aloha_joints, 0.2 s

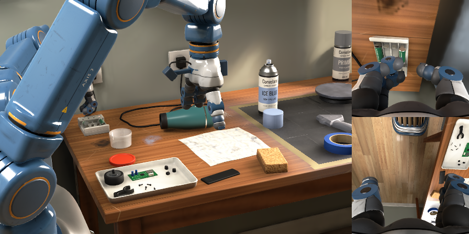R joints -28 33 5 90 -21 70 -48, 447 20 295, 0 0 -100, 0 100 0, 115, tips 0 -72 116, 15 70 117, -15 70 117. L joints 68 57 16 35 -25 72 -50, 302 746 78, 0 0 -100, -99 -12 0, 20, tips 0 22 107, 15 -21 109, -15 -20 109. Torso joints 133. Camera 5 -1050 712, 31 88 -35, 94 -34 -3
[1.189, 0.990, 0.286, 0.613, -0.430, 1.261, -0.873, 0.17, 0.000, 0.022, 0.107, 0.015, -0.021, 0.109, -0.015, -0.020, 0.109, -0.481, 0.570, 0.093, 1.570, -0.367, 1.221, -0.842, 1.00, 0.000, -0.072, 0.116, 0.015, 0.070, 0.117, -0.015, 0.070, 0.117, 0.133]

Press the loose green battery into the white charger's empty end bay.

[1.190, 0.954, 0.279, 0.689, -0.424, 1.226, -0.635, 0.22, 0.000, 0.025, 0.107, 0.015, -0.024, 0.109, -0.015, -0.024, 0.109, -0.481, 0.569, 0.093, 1.569, -0.367, 1.223, -0.843, 1.00, 0.000, -0.072, 0.116, 0.015, 0.070, 0.117, -0.015, 0.070, 0.117, 0.132]
